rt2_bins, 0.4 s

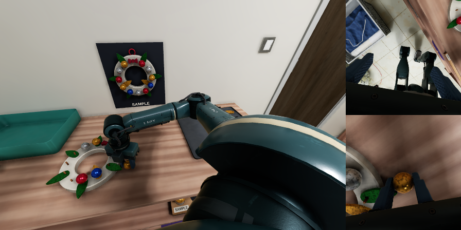R 428 -184 34, 0 0 -100, -87 -49 0, 35. L 362 206 346, 0 0 -100, 0 -100 0, 110. Base. Head -50 35. Camera 86 -68 505, 53 -63 -57, -77 -64 0

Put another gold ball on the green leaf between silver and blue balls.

0 127 132 128 128 128 128 194 128 128 128 128 128 128 0 128 128 128 128 128
